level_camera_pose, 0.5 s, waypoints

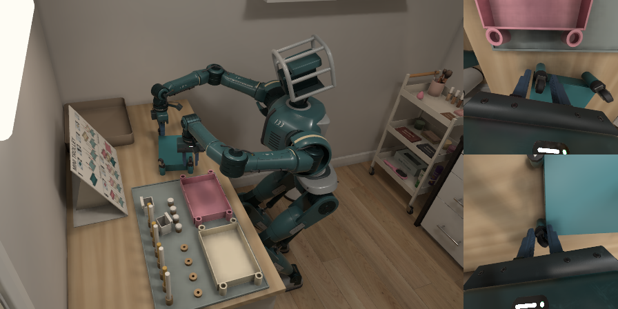R -267 990 1426, -1 100 0, 33 0 -95, 24. L -112 994 1207, -1 100 2, -99 -1 -13, 38. Base. Camera 1049, 4 61 79, 100 -7 0
R433747606499600500533500405024 L472748552499600502401499487038 B500500500

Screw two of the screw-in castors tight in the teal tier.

R433747606499600499533500405000 L472748552499600502401499487000
